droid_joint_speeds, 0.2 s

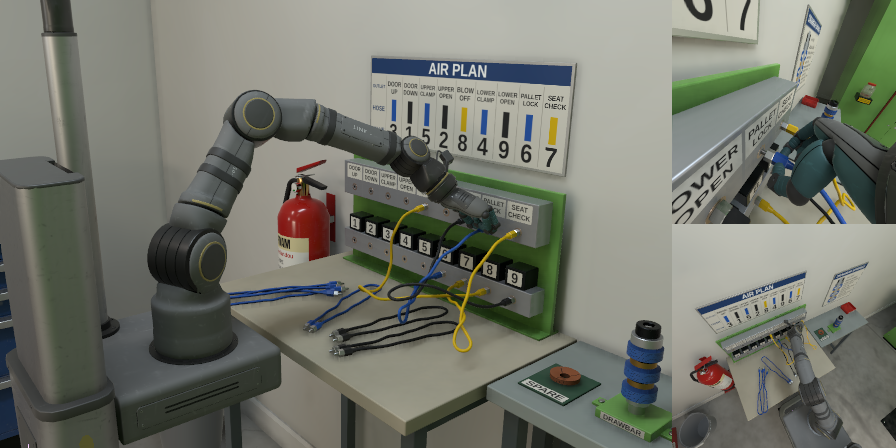R joints -23 32 -41 88 -21 32 106, 618 -155 1050, 55 3 -84, 5 -100 0, 2, tips 14 27 91, 15 45 93, 6 38 53. Torso joints 554. Base. Camera -359 -955 1426, 58 77 -28, 80 -60 0

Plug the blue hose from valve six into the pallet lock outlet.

[-0.22, 0.14, -0.24, 0.05, -0.08, -0.16, 0.48, 1.00, 0.000, 0.000, 0.000, 0.000, 0.000, 0.000, 0.000, 0.000, 0.000, 0.000, 0.000, 0.000, 0.00]
